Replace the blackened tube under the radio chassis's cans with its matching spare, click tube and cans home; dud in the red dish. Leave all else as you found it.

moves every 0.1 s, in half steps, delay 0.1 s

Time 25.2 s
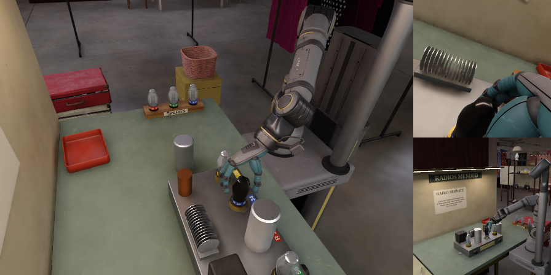C539 R524626357500593464400500500053t513506605i518572605m503572605e577556446

Rt500503500i500495500m500495500
Rt500503500i500495500m500495500
Rt500503500i500495500m500495500
Rt500504500i500495500m500495500
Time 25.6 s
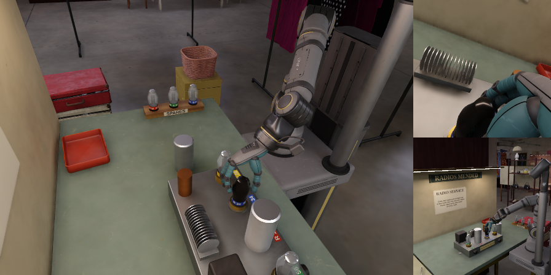C539 R524626357500593464400500500043t513510605i518566605m503565605e577556446

Rt500504500i500495500m500495500
Rt500504500i500495500m500495500
Rt500505500i500500499m501500500
Rt500505500i500501500m500501500
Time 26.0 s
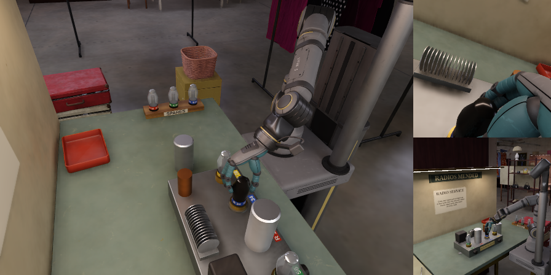C539 R524626357500593464400500500036t513513605i518563606m503562606e577556446

Rt500508499i500493499m500496499
Rt501521494i499482496m500490497
Rt503533488i499474492m500485495
R499494501t503536485i499473490m501485494
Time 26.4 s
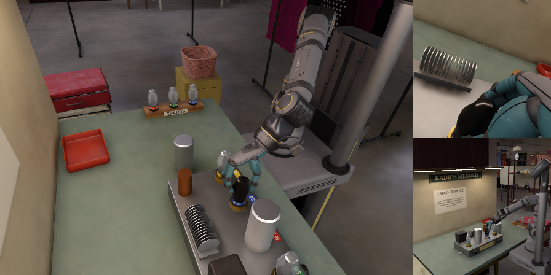C539 R524626357500593464400500500032t513516604i518561605m503561605e577556446

R499482501t503537485i499473490m501484495
R499464501
R499442501
R496422504500504500500e501502520
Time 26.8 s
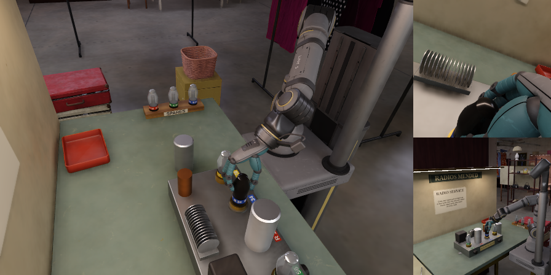C539 R524623357500593464400500500031t513517604i519560605m503560605e577556446

R490398505500510500500e498502517
R475382513500516500500
R456378522500520500500
R431394535500522500500
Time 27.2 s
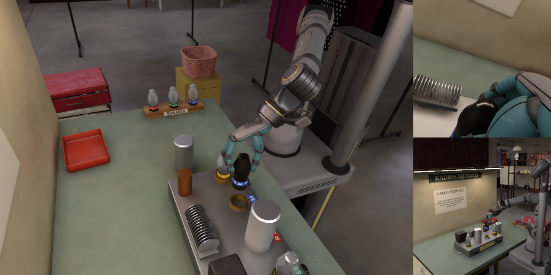C539 R522606358498593464400500505031t513516604i519560605m503560606e578556449

R406420548500522500500
R389454556500522500500
R379484561500520500500
R375508563500518500500
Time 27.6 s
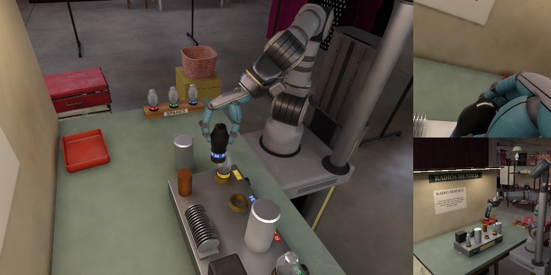C539 R507594366494593465402500518031t513516604i519560605m503560606e577556448

R375526563500516500500
R375538563500514500500
R376544561500514500500t505537485m501484494
R379548561499514501500
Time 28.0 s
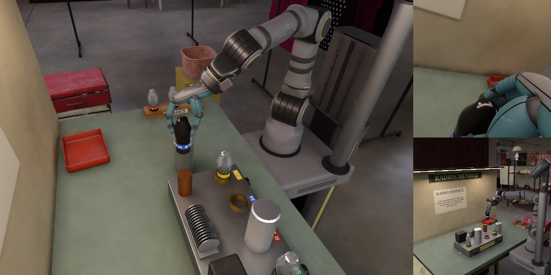C539 R484599377491594466404501527031t513516605i519560605m503560606e572556442

R379548561499514501500
R379548561500514503500
R379548561501516501500
R379550561500516500500
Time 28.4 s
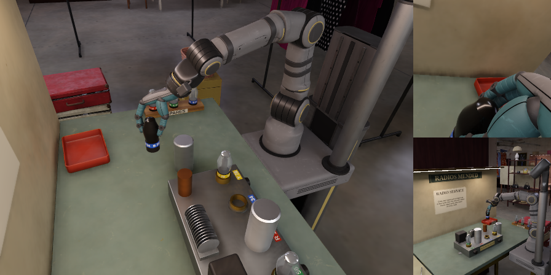C539 R464607387488593467406500535031t514516605i519560605m504560606e563557435

R379550561500514500500
R379548561499514501500
R379548561499514501500
R379548561499514501500
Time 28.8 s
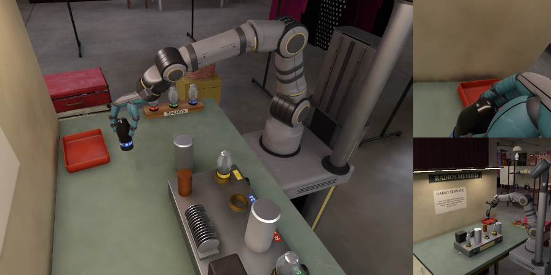C539 R444615397485593468410501543031t514516605i519560605m504560606e550562428

R379550561500514500500
R383548559500514500500
R386548556500514503500
R401542548500512503500
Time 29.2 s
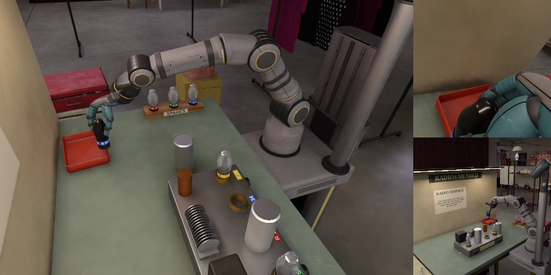C539 R425623407483594469413501550031t514516605i519560605m504560606e533572425

R421532537499510501500
R449520524
R472510513
hold
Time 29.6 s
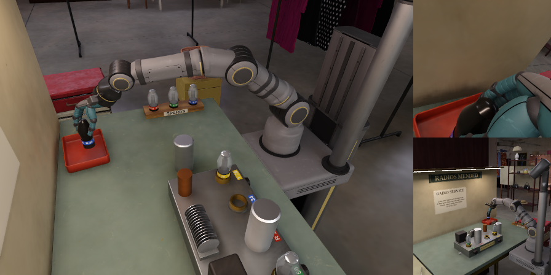C539 R414627412481594470415501553031t514516605i519560605m504560606e525580426

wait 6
R501498501
hold
hold
hold
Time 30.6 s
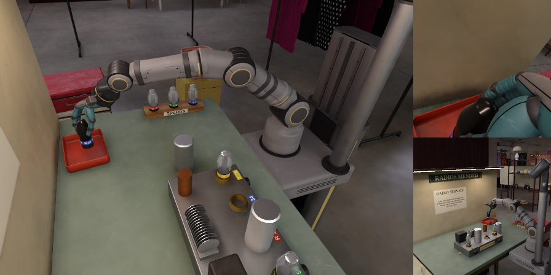C539 R414628412481593470416500554031t514516605i519560605m504560606e524581426

R501518499504500501500
R501536496506500502500
R501556496507500501500
R501560496
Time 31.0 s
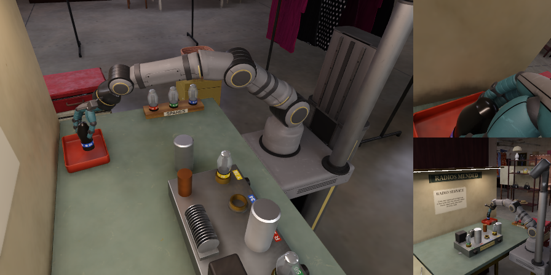C539 R414632412480594472416498554031t514516605i519560605m504560606e524581425

R500554500503500500500
R500540500
R500522500
R500510500
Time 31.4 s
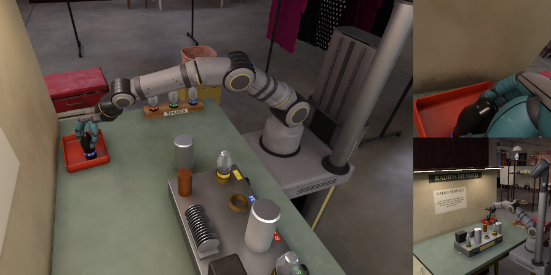C539 R414639412480594473416498553031t514516605i519560605m504560606e523583423

hold
hold
R500500500t503529491i498480494m500488496
R500498500t501510498i499493499m500496499
Rt500499500i500501500m500501500
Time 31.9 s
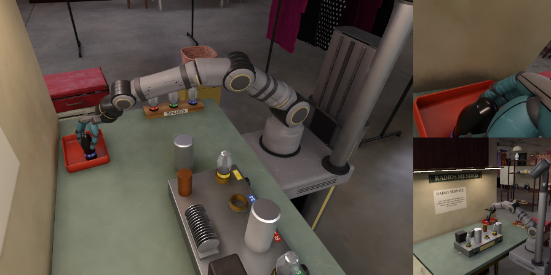C539 R414640411480594473416498553031t514516605i519560605m504560606e523583423

Rt499499500
Rt499499500i500502500m500502500
R499496501t500499500i500502500m500502500
R499480501t500495500i500505500m500506500
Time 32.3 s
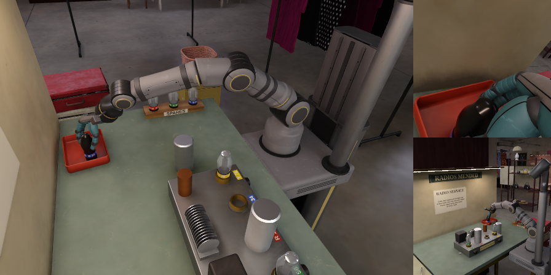C539 R414640411480594473416498553037t514513605i519563605m504562606e523583423

R500458503500502500500t499490499i500511499m500511499
R501430501500506500500t499488500i499515500m500514500
R507414507500512500500t499489500i499514500m500513500
R525420523500524500500i499507500m500508500
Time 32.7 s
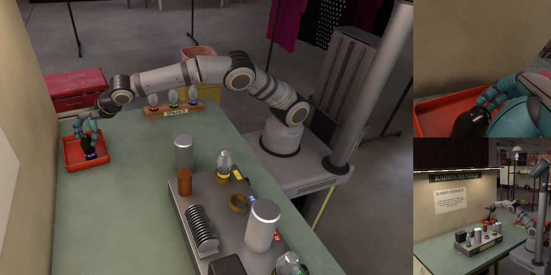C539 R414633412480594474417498555058t513504605i518575605m504574606e524582424

R548438543500534500500
R573458565500540500500
R590472583500538497500
R600484592500534497500
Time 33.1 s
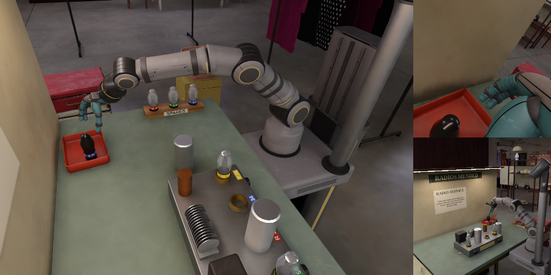C539 R420623417476594477426497567068t513498605i518579605m503579605e530576422

R605492596500530497500
R605498596500526497500t500501500
R605502596500526497500
R603504597500528497500
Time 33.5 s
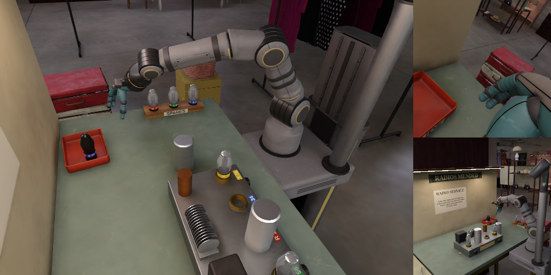C539 R439621434472594482441498580068t513499605i518579605m503580605e548562427

R603504597500530497500
R605504596500532497500
R605504596500534497500
R605506596500534497500
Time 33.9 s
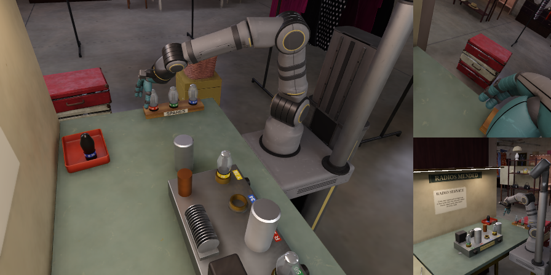C539 R456621450470594486455499589067t513499605i518579605m503580605e561557438

R605506596501534499500
R603504595501534499500
R603504595501534499500
R602502596500534497500
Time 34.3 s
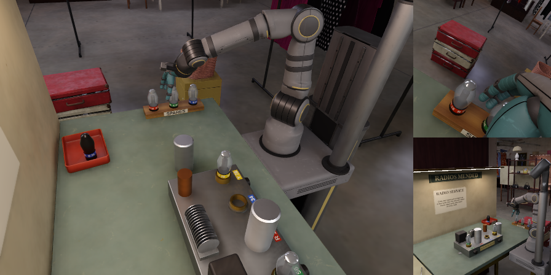C539 R471622464469595491471500596067t513499605i518579605m503580605e571556449

R602502596500534497500e579520562
R599502593500534497500
R594502587501532499500
R576502571501526499500
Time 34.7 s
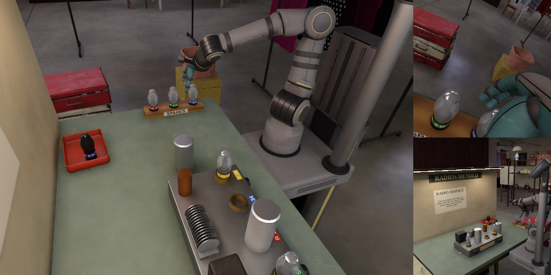C539 R488622480468595496490500599067t513499605i518579605m503580605e584559460

R557502551501520499500
R530502529
R514502515
R503500505
